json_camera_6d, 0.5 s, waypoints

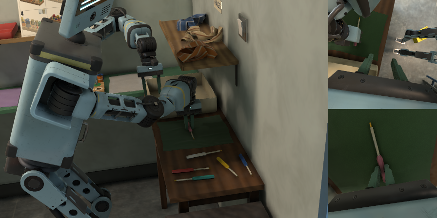R 115 78 1999, 8 89 44, -99 13 -9, 14. L -50 -76 1964, 12 98 15, -99 13 -9, 51. Base. Camera 994, -8 -89 -45
{"right": {"position": [0.115, 0.078, 1.999], "rotation": [0.139, 0.429, -0.892, -0.987, 0.131, -0.090], "gripper": 0.014}, "left": {"position": [-0.050, -0.076, 1.964], "rotation": [0.104, 0.139, -0.985, -0.987, 0.134, -0.085], "gripper": 0.051}, "base": [0.000, 0.000, 0.000]}

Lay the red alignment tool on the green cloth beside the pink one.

{"right": {"position": [0.115, 0.078, 1.999], "rotation": [0.139, 0.437, -0.888, -0.987, 0.132, -0.090], "gripper": 0.025}, "left": {"position": [-0.050, -0.076, 1.964], "rotation": [0.104, 0.139, -0.985, -0.987, 0.134, -0.085], "gripper": 0.051}, "base": [0.000, 0.000, 0.001]}
